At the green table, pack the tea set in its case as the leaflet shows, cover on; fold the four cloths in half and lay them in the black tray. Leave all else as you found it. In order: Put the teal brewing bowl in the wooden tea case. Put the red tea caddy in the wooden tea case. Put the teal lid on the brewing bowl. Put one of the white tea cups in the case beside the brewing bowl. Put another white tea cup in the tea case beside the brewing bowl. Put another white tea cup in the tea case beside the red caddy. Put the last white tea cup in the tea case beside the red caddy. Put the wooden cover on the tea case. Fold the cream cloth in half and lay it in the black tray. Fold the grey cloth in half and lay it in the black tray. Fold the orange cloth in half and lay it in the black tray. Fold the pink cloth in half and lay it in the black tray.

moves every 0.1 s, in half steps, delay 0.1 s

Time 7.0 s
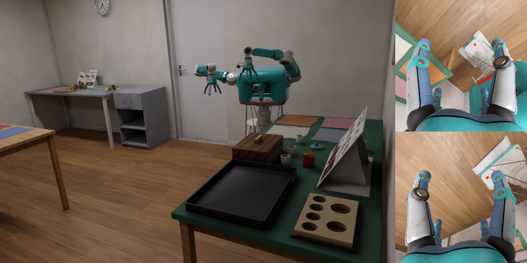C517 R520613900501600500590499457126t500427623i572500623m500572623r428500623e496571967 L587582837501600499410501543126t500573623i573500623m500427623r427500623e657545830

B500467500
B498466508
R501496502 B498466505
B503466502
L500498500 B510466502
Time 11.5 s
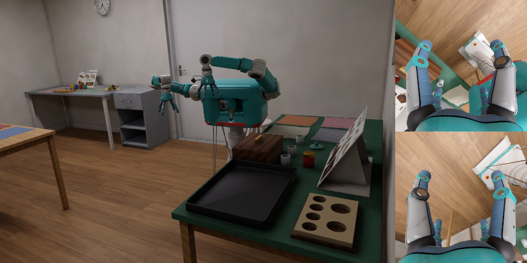C517 R441613750501600500590499457126t500427623i572500623m500572623r428500623e416571817 L510582686501600499408501539123t500568624i568500624m500432624r432500624e579545679

L587508467500472500500t500491499i491500499m500509499r509500499
L593510466500468500500t500495502i488500502m500512502r512500502
L595510469500468500500t500504500i498500500m500502500r502500500
L594510471500468500500t500502500i500500499r500500499
L594512471501470498500t500499499m500497499
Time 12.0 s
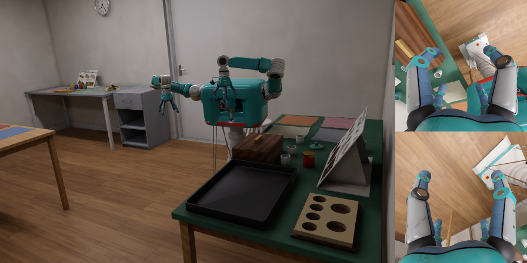C517 R441613750501600500590499457126t500427623i572500623m500572623r428500623e416571817 L537586675500600499400500509103t500561624i555500624m500444624r445500624e609546669

L594512471502470499500t500496500i495500500m500505500r505500500e596508498
L594512471502468501500t500482500i475500499m500526498r525500499e597506507
L594512473500468500500t500499499i502500500m500499499r498500500
L593512475500470500500t500503499m500492499
L593514475500470500500m500486500
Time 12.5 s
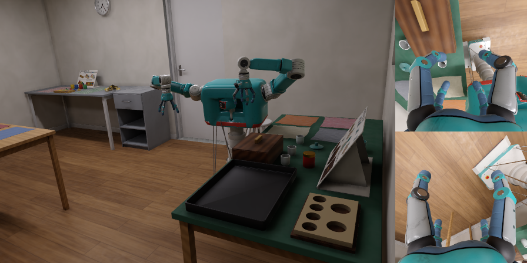C517 R441613750501600500590499457126t500427623i572500623m500572623r428500623e416571817 L561589668500600500402500482085t500552624i547500624m500453623r453500624e630548670

L595514475501468498500
L595514475501468498500i502500500r498500500
L593516477500470500500
L595516477500470500500
L597516478500468500500
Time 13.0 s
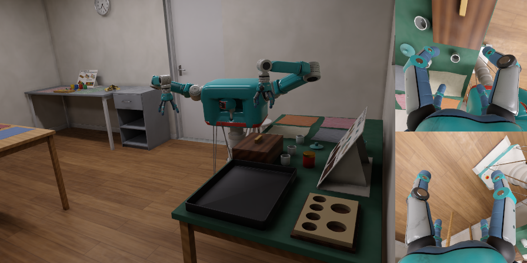C517 R441613750501600500590499457126t500427623i572500623m500572623r428500623e416571817 L587594661500600500411500454100t500557623i557500623m500443623r443500623e654555678

L595516477500468500500
L593516477500468500500
L594516481500468500500
L597516484499468498500
L596516488501468498500
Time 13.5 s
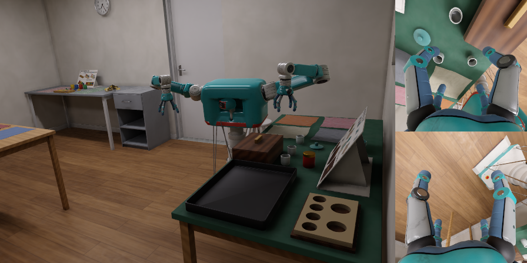C517 R441613750501600500591499457126t500427623i572500623m500572623r428500623e416571817 L616600654500600500432500427100t500557623i557500623m500443623r443500623e675562695

L595518492500468500500
L596518496500468500500
L598518496500466500500e531518556
L596520496500468500500
L597522494498468499500
